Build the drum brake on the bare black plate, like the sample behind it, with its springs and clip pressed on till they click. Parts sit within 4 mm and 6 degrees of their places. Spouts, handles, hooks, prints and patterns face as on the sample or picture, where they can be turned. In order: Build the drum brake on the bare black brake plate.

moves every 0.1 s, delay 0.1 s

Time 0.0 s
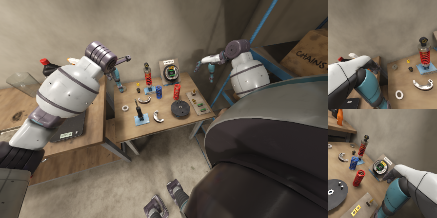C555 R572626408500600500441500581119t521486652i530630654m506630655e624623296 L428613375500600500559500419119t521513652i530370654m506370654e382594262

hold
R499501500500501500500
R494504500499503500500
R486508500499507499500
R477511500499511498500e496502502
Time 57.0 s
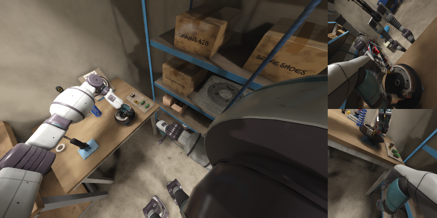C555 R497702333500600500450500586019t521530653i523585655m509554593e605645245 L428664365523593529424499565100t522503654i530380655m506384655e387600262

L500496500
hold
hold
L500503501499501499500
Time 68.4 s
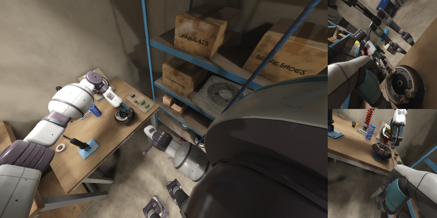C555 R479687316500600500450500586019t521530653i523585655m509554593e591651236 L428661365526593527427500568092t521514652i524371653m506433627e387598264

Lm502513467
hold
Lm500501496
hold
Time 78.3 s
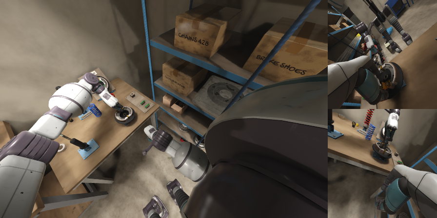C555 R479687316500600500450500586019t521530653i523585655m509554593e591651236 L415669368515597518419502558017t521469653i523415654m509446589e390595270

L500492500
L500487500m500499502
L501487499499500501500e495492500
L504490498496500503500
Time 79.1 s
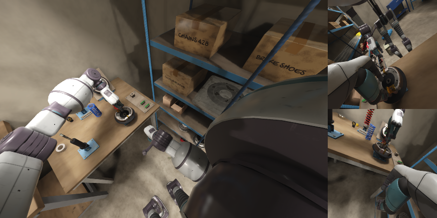C555 R479687316500600500450500586019t521530653i523585655m509554593e591651236 L418663366506600507418500558018t521469653i523415654m509446592e392590274

L507507497494500504500
L502510498
L500512499
L500513500
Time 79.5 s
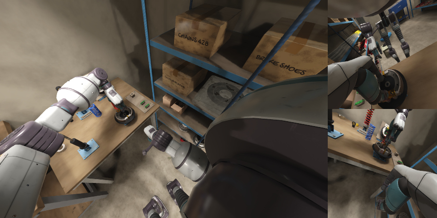C555 R479687316500600500450500586019t521530653i523585655m509554593e591651236 L420665364500600500418500558018t521469653i523415654m509446592e395590277

L500516500
L500519499
L500522499t500500501
L499523499
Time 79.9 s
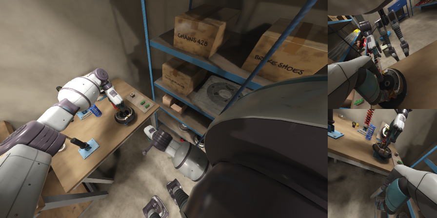C555 R479688316500600500450500586019t521530653i523585655m509554593e590651237 L419666366498600502418498558017t521468653i523415654m509446592e395591278

L499523499
L499523499
hold
hold
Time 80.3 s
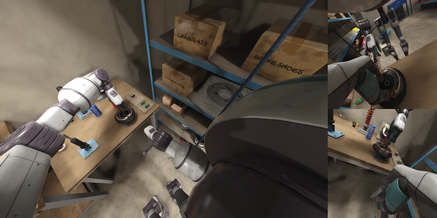C555 R479688316500600500450500586019t521530653i523585655m509554593e590651237 L419666366497600503418495557017t522468652i523415654m509446592e394591278

L499513499t499508502i499495500
L500504500t499513502i499491500
L504496508496497495500t500516501i499491500e509494510
L510490519497493496500t500516501i499494500e516489518
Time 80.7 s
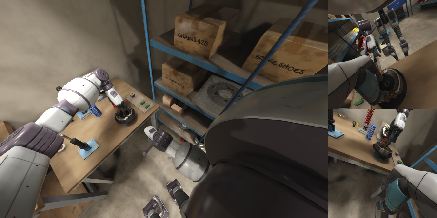C555 R479687315500600500450500586019t521530653i523585655m509554593e591651236 L420665365498600502418497557023t522471653i522409655m509446593e394590277

L521491531497485496500
L531498537496478496500t500499499i500499500
L536507538496471496500t500495499
L535512535496468497500e522499513
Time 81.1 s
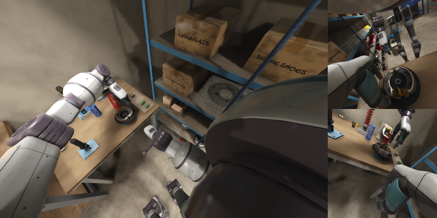C555 R479687316500600500450500586019t521530653i523585655m509554593e591651236 L430663377503600497407504535037t521483654i521405655m509446593e408588287

L531516528496466498500e506502502
L527515523496466499500e496509493
L524514518496465499500t500499500e491517485
L522513515495465499500e487519482
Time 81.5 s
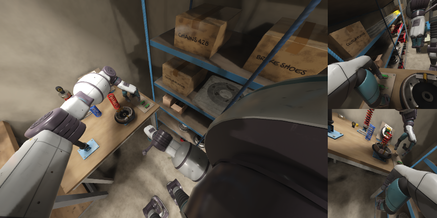C555 R479687316500600500450500586019t521530653i523585655m509554593e591651236 L442668388507599492400506494034t521480653i522405655m509446593e411589288

L518511513495466499500e484516481
L515510512495467499500e484513482
L509507511495469499500e486508486
L506505511496473499500e490503491
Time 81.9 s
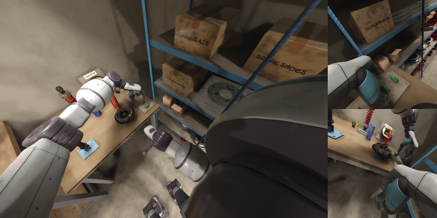C555 R479687316500600500450500586019t521530653i523585655m509554593e591651235 L450672394511599488415503447033t521479653i522405655m509446593e406594282

L502507509497480500500
L501509507498487500500
L500507504
L500504501500498500500
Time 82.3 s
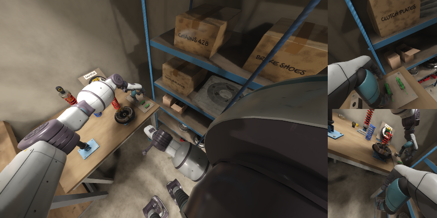C555 R479687316500600500450500586019t521530653i523585655m509554593e591651236 L451675398516598486435500424033t521479653i522405655m509446593e404595281

hold
hold
hold
hold
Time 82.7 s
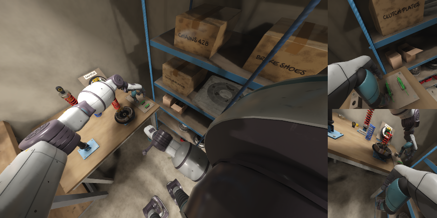C555 R479687316500600500450500586019t521530653i523585655m509554593e591651236 L451675398516598487436500423033t521479653i522405655m509446593e404595281

hold
L500502500
hold
hold
hold
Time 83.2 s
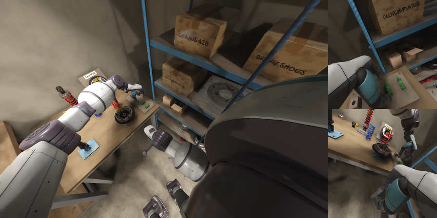C555 R479687316500600500450500586019t521530653i523585655m509554593e591651236 L451676398516598487436500423033t521479653i522405655m509446593e405595281

L503508497
L505516495501499501500
L505519495
L502515497
L502509499
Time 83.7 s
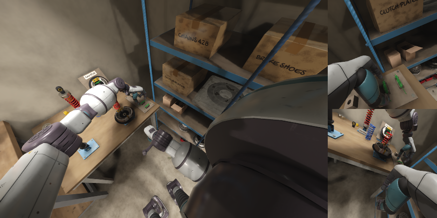C555 R479687316500600500450500586019t521530653i523585655m509554593e591651236 L453681397515598487437500422033t521479653i522405655m509446593e406599279

hold
L500500500
hold
hold
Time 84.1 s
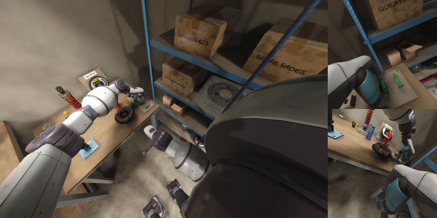C555 R479687316500600500450500586019t521530653i523585655m509554593e591651236 L453683397515598488437500422033t521479653i522405655m509446593e406599279

hold
hold
L500500500
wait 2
Lt500497500i500503500
Lt500495500i500505500
hold
Lt500496500i500505500
Lt500496500i500505500
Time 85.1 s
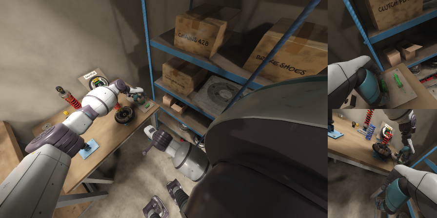C555 R479687316500600500450500586019t521530653i523585655m509554593e591651236 L453683397515598488437500422027t521475653i522409655m509446593e406599279

hold
Lt500498500i500502500
Lt501494499i501506499m500500497
Lt501489498i502511498m500501496
hold
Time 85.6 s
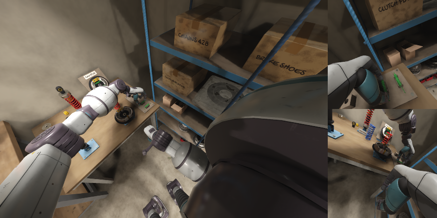C555 R479687316500600500450500586019t521530653i523585655m509554593e591651236 L453683397515598488437500422025t521474653i522411655m509446591e406599279

L500495500t501488498i502513498m500500496
L499487499m500500496
L497475495i501512498m500500496
L493465488501500501500m500500496e468483488
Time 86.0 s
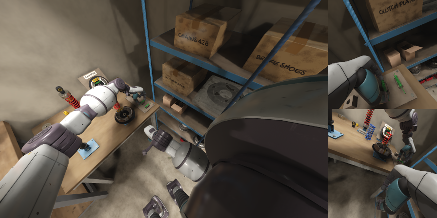C555 R479687316500600500450500586019t521530653i523585655m509554593e591651236 L453679396515598488437500422023t521473653i523412655m509446586e405598279

L485460480502500503500e457479479
L477461472503500504500m500500496e451480471
L470469465504501504500e451483464
L463477463504501504500m500499497e454486460
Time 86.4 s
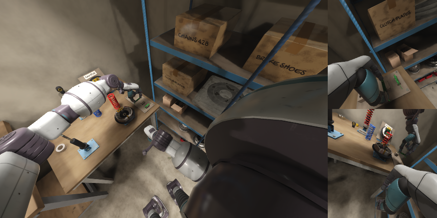C555 R479687316500600500450500586019t521530653i523585655m509554593e591651236 L445663387510599492437500422023t521473653i522412655m509446582e388591271

L459484463504500505500e460488458
L457494463503500505500e465492457
L459503466503500504500m500499499e471496460
L464512470502501502500e479501465
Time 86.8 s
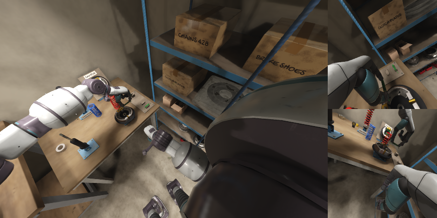C555 R479687316500600500450500586019t521530653i523585655m509554593e591651236 L428658372502600498437500423024t521473653i522412655m509445579e371586253

L474518479501501501500
L486518489500500501500
L495516496
hold
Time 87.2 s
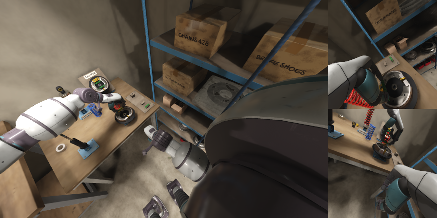C555 R479687316500600500450500586019t521530653i523585655m509554593e591651236 L419666364500600500436500423024t521473653i522412655m509445579e365588242

L500501501
hold
hold
L503503499503499503500
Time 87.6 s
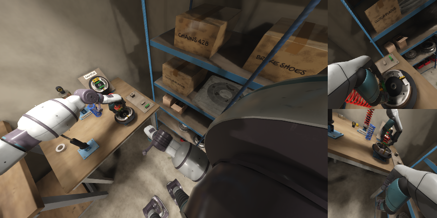C555 R479687316500600500450500586019t521530653i523585655m509554593e591651236 L419666365500600500436500423024t521473653i522412655m509445579e365588242

L505505499505498506500
L505505498504499505500
L502504499
L500505500
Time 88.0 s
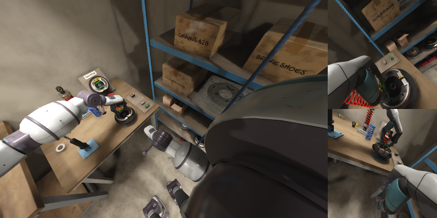C555 R479687316500600500450500586019t521530653i523585655m509554593e591651236 L420668364494600505438500422024t521473653i522412655m509445579e365588241

L499505501
L500505501
L500505500
L501504499
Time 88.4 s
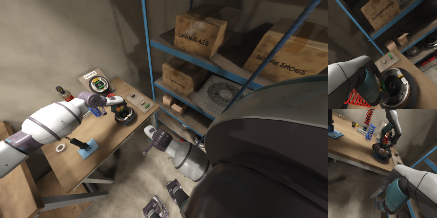C555 R479687316500600500450500586019t521530653i523585655m509554593e591651236 L420670365494600505438500422024t521473653i522412655m509445579e365589241

hold
hold
hold
L500503500t501483496i502516496
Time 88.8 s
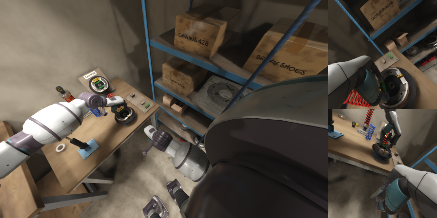C555 R479687316500600500450500586019t521530653i523585655m509554593e591651236 L420670364494600505438500422024t521473653i522412655m509445579e365590241

L500505500t502482496i503517496
L500508500
L500511500
L500514500500500500500
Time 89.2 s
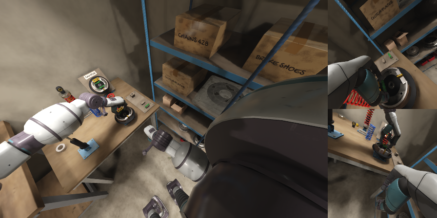C555 R479687316500600500450500586019t521530653i523585655m509554593e591651236 L420671365494600505438500422024t522473653i523413654m509445579e366590242

L499517499
L499521499
L499524499
L499525499
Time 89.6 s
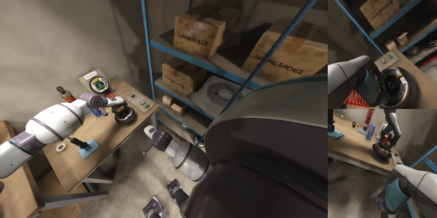C555 R479688316500600500450500586019t521530653i523585655m509554593e590651237 L419672366494600506438501422025t521475653i523414654m509445579e366591243

hold
hold
hold
L498515498t502482498i502513498e500503498
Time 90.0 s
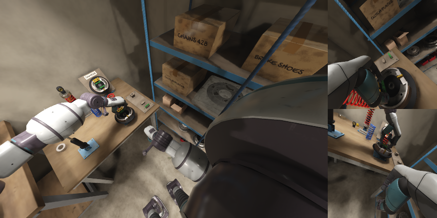C555 R479688316500600500450500586019t521530653i523585655m509554593e590651237 L420672366494600505438500422025t521475653i523415654m509445579e366591243

L498507498t501486499i501509499e497499497
L498502499t501490499i501507499e498498497
L499499499t501492499i501505499e499498498
L499497500t501494499i501505499m500500501
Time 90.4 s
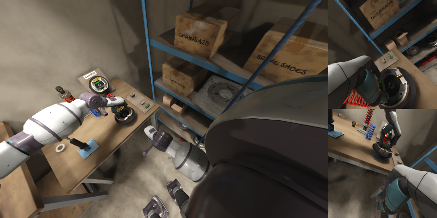C555 R479687315500600500450500586019t521530653i523585655m509554593e591651235 L420671364494600505438500422025t521474653i522412654m509445579e365589241

L500496500t500495500i500504500m500500502
L500496500t500496500i500504500m500501503
Lt500497500m500501504
Li500502500m500501504
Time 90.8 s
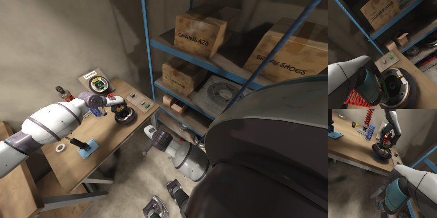C555 R479687316500600500450500586019t521530653i523585655m509554593e591651236 L420669365494600505438500422022t521472653i522413655m509445582e365589241

Lt500498500i500503500m500500504
L500501500m500500503
L500493500500499500500m500500503
L501484499500496500500
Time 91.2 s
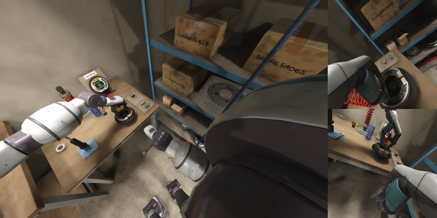C555 R479687316500600500450500586019t521530653i523585655m509554593e591651236 L420669365494600505438500422021t521472653i522414655m509446586e365589241

L502479496500486499500t500497499m500500502
L505480492500477498500t500499500i500499500m500500506
L508486489500471498500
L509491489501468498500m500500503
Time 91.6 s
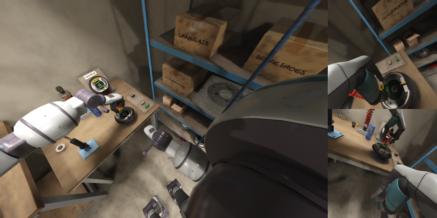C555 R479687316500600500450500586019t521530653i523585655m509554593e591651236 L421661362495600504458501409018t521469653i523415655m509446590e363587238

L509497489501467498500m500499502
L509499490500467498500
L510500489500467498500e515527498
L510502489500466498500e518526502
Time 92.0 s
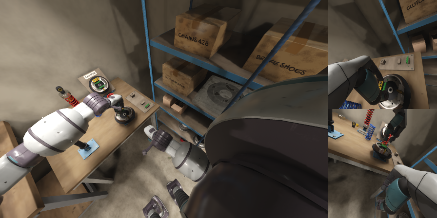C555 R479687316500600500450500586019t521530653i523585655m509554593e591651236 L425658357498600503510503401019t521470653i523415655m509445593e367600232

L509504488499466499500e521526506
L509504489499467499500e523526510
L508506490499470499500e523524512
L507508491498474500500e522521512
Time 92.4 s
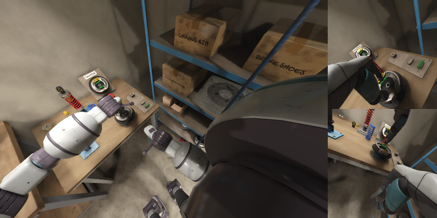C555 R479687316500600500450500586019t521530653i523585655m509554593e591651236 L428659353500600502550502413019t521470653i523415655m509445593e373608234

L505509493498481500500e519516510
L503511496498487501500e514511507
L501509497499493501500
hold
